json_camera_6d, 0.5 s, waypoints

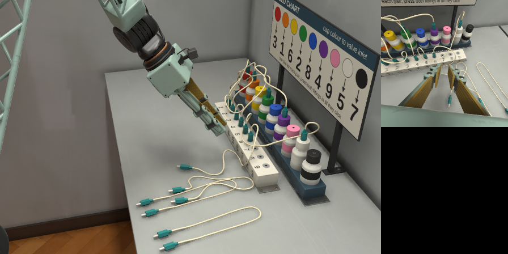R 74 -9 1218, 62 69 37, -10 54 -84, 26. Base. Camera 1630, -1 -84 -54
{"arm": {"position": [0.074, -0.009, 1.218], "rotation": [0.776, -0.483, -0.406, -0.102, 0.539, -0.836], "gripper": 0.026}, "base": [0.000, 0.000, 0.000]}

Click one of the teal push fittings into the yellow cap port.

{"arm": {"position": [0.012, 0.026, 1.202], "rotation": [0.934, 0.075, -0.348, -0.336, 0.508, -0.793], "gripper": 0.026}, "base": [0.000, 0.000, 0.000]}
